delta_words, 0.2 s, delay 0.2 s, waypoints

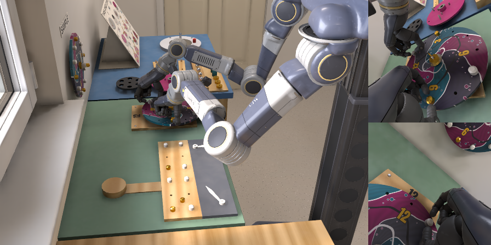R -137 734 1341, 0 100 0, -99 0 -12, 11, tips 18 29 106, 18 65 107, 7 44 69, -10 41 60, -22 40 55. L -49 734 1202, 0 100 0, 53 0 -85, 11, tips 17 -28 106, 18 -65 108, 6 -44 68, -10 -41 60, -22 -40 55. Base. Camera 760, 0 52 85, 100 1 0

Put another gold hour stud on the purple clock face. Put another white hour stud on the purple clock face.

R right 3 up 11 near 15 tipaway 0 open 1t500499500i500501500m500500504r500500504l500500502 L up 13 near 12 tipaway 0 open 1t500501500i500499500m500501505r500501505l501501504 B500500500
